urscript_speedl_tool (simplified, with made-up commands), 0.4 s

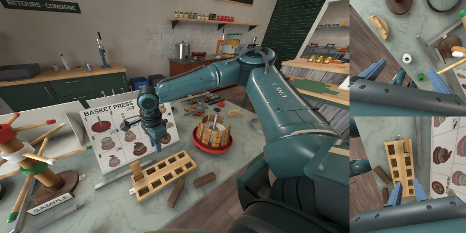R -75 359 314, 1 100 0, -60 1 80, 30. L -501 275 -24, 0 100 0, 29 0 96, 110. Base. Camera 529, 0 57 82, 100 0 0

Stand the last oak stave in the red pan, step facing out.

right: speedl(in_tool([0.180, 0.040, 0.093, 0.00, 0.00, 0.24]), a=5)
right: rq_move(186)
left: speedl(in_tool([0.000, 0.000, 0.000, 0.00, 0.00, 0.00]), a=5)
left: rq_move(0)
set_base([0.000, 0.000, 0.000])
